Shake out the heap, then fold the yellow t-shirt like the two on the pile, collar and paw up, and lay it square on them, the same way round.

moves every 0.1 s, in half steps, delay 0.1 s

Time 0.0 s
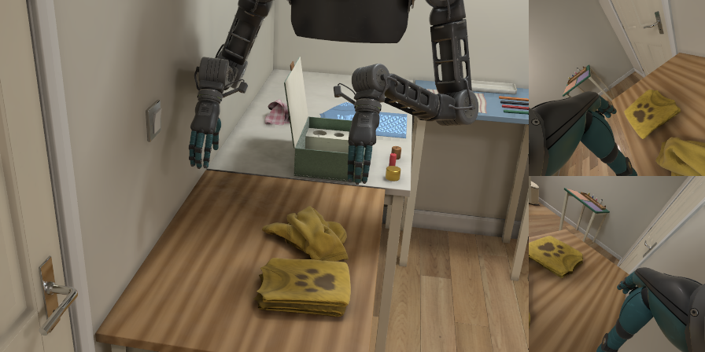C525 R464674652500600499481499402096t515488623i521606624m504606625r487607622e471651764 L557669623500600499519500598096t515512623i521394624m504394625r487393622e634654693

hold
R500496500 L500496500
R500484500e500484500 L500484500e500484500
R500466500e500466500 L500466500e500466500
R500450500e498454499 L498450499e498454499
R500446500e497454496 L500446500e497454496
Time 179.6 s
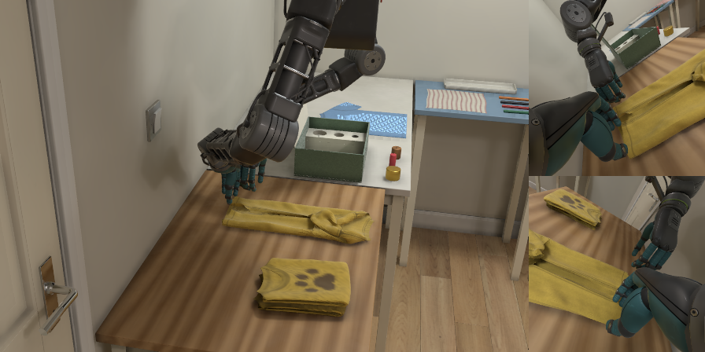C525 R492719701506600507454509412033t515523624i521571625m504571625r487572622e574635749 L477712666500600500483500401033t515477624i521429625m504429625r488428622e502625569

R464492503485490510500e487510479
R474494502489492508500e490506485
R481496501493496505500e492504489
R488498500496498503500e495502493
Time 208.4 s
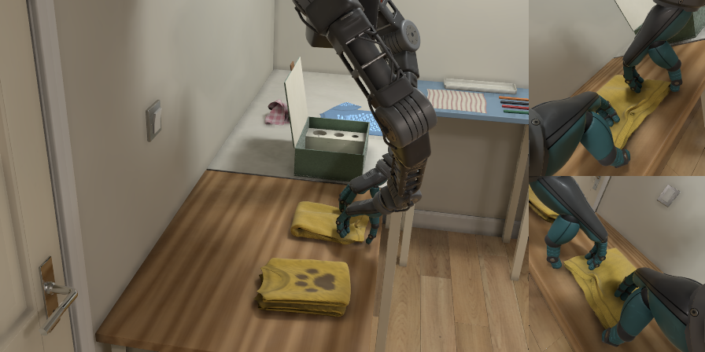C525 R571732681491600498402490482057t515511625i521582626m504585625r487582622e600620748 L565733648491599506583510445047t515483624i521421625m504420625r487422622e573618576

R494502499500500500500t500503500i500496500m500495500r500497500 L494502503502500501500t500501500i500501500m500501500r500501500
R494504499499500502500m500495500 L495502502501500503500t500496500i500503500m500501500r500504500
R491504500i500495500m500495500r500495500 L495504502501500503500t501482496i500512498m500506499r500504500
R491504500499500502500t500504500i500496500m500495500r500496500 L494504503501500503500t503467490i499520496m500510498
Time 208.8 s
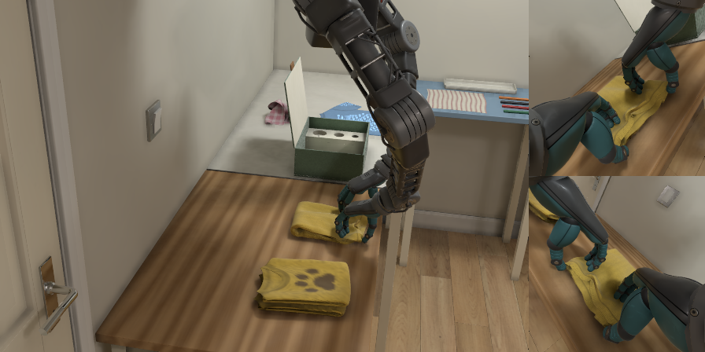C525 R570732681490599498402490482052t515512625i521578626m504580625r487579622e600621747 L564733649490599506583512445037t515477624i521426625m504424624r487426622e572618576

R489504499498500503500i500494500m500495500r500495500 L494504503503500504500t504464487i499521495m500512498r500504500
R491504500500500504500t500504500m500495500r500495500 L496502503i499517495m500511498r500506500
R491504500500500504500t500511500i500495500m500495500r500495500 L496504503503500504500t501487495m500509498r500507500
R489504499499500506500i500496500m500495500r500495500 L495504502503500504500t500491497i500513496m500507499r500507500
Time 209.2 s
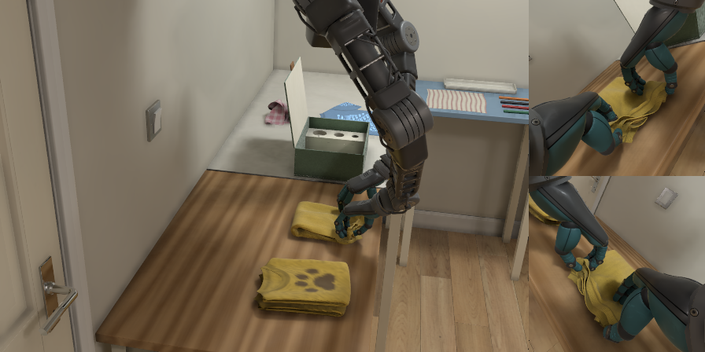C525 R568732681488599497403488482045t515514625i521573626m504574625r487573622e599621747 L562733650487599508583515446002t518453617i520437623m504435623r487432622e572619577

R489504499499500506500t500513500i500494500m500495500r500495500 L496504503503500504500t500490497i500514497m500506500r500506500
R491504500499500506500t500506499m500495500r500495500 L495502502504500505500t500491497r500505500
R491504500498500508500t500506499i500494500m500496500r500495500 L495504502504500505500t501487495i500516495m501507499r500505500
R491504500500500509500t500506500m500496501r500495500 L493504501503500504500m501507498r500505500
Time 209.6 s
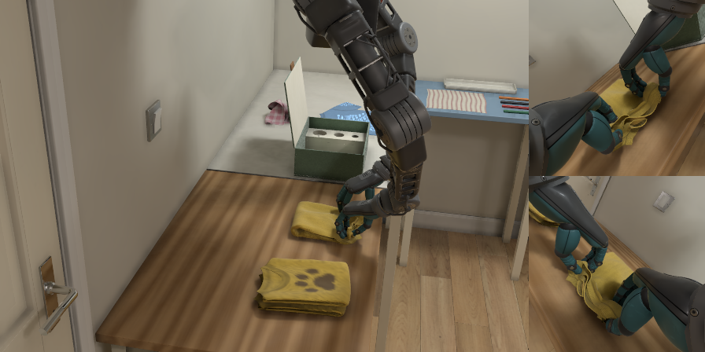C525 R567732680484599496403483482028t515524624i521567626m504569625r487567622e598622747 L562733650484598511582519446000t518454619i520438625m504438624r487438622e571620578

R492504498500500509500t500504500i500494500m500496500r500495500 L494504503501500503500t501482491i500519493m501508497
R491502500t500504500m500495500r500495500 L494504503m500508497r500503500
R488502500t500506500i500494500m500495500r500495500 L494502503t501480490i499521492m500509497r500503500
R488502500m500495500r500495500 L494502503t501479489i499522491
